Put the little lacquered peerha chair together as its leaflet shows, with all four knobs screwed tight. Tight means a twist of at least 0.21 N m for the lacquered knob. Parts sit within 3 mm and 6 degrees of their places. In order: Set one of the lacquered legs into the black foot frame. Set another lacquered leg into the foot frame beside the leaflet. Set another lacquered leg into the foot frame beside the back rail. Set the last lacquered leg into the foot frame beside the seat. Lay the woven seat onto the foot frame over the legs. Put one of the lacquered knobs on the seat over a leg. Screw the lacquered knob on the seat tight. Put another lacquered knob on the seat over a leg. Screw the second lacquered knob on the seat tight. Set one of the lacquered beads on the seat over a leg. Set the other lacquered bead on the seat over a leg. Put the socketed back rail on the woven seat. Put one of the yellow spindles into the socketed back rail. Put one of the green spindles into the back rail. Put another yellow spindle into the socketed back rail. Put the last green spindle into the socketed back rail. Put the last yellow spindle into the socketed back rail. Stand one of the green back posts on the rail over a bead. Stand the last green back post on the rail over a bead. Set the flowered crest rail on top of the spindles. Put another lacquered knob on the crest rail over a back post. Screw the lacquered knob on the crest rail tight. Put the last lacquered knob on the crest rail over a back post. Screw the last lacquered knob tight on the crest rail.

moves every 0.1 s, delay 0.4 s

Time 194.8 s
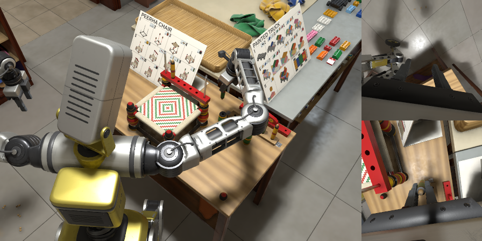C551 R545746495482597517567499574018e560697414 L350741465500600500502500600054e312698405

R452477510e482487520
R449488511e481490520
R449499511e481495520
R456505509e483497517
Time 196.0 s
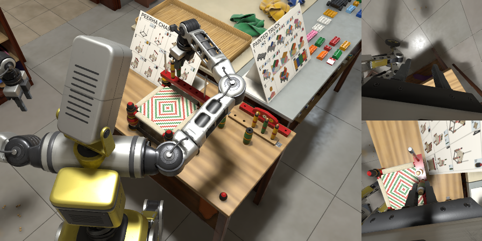C551 R501727504482597517567500574018e544686432 L350741465500600500502500600054e312698405

R500512500501499499500
R500514500
R499511499
R500508500
R500506500
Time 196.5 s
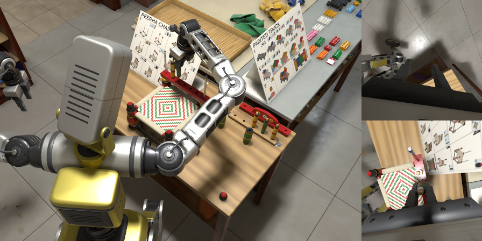C551 R501728504482597517567500574018e544687432 L350741465500600500502500600054e312698405

R500507500
R500507500
R500505500
hold
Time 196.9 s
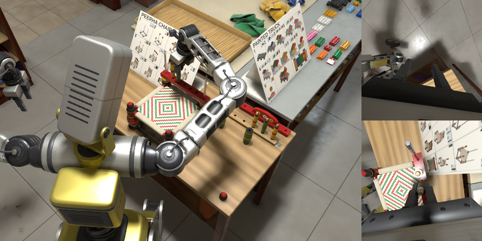C551 R501732504482597518566498575018e545689432 L350741465500600500502500600054e312698405

hold
R500500500500500500516
hold
hold
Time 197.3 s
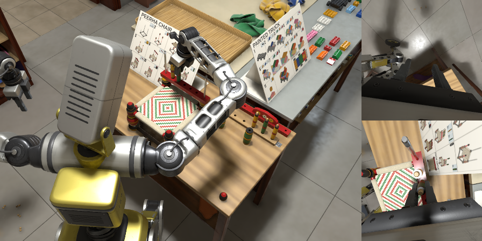C551 R501735504482597518566498575018e545690432 L350741465500600500502500600054e312698405

R500500500
R501494499
R501483499
R501468499
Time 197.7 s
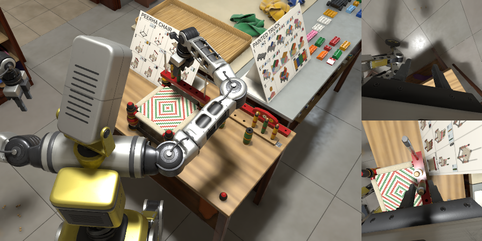C551 R501735504482597518566498575034e545690432 L350741465500600500502500600054e312698405

R500456499e492479500
R509455496
R522464492
R535485488
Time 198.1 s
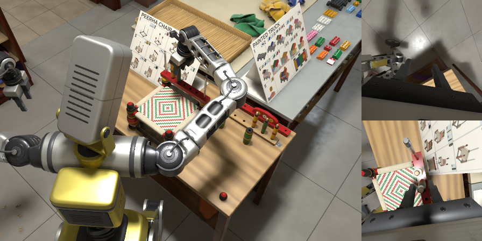C551 R501730504482597518567498575034e545687431 L350741465500600500502500600054e312698405

R542506485
R545521483
R546527483e525515473
R545528484e522514473
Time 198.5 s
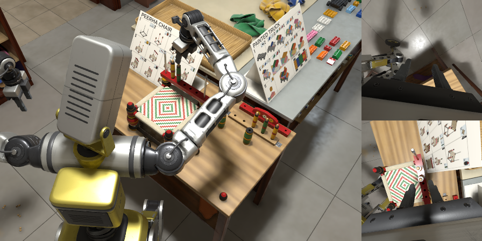C551 R507713501482597518566498575034e546682428 L350741465500600500502500600054e312698405

R544527484
R544527484499500501500
R545527484
R545527484
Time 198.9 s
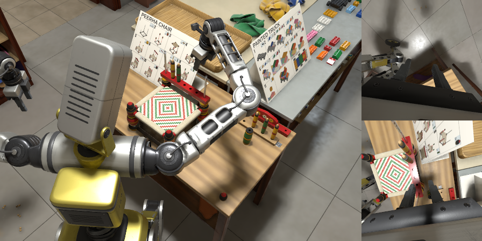C551 R526722494482597518566498575034e557689416 L350741465500600500502500600054e312698405

R545527484
R545527484
R545527484
R544527484
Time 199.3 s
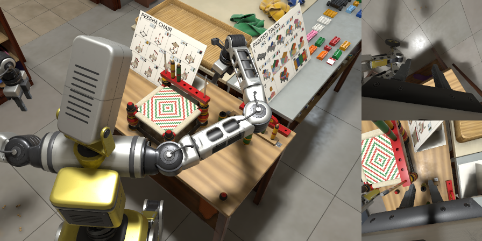C551 R545734487481597517566500575034e563696406 L350741465500600500502500600054e312698405

R544527484e503505488
R544527484
R543526485
R535525487
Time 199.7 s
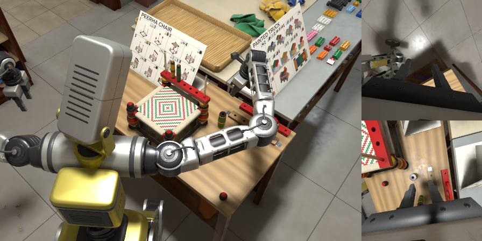C551 R564745480481597517566500575034e566701399 L350741465500600500502500600054e312698405

R523521493
R511514497
R503506499
hold
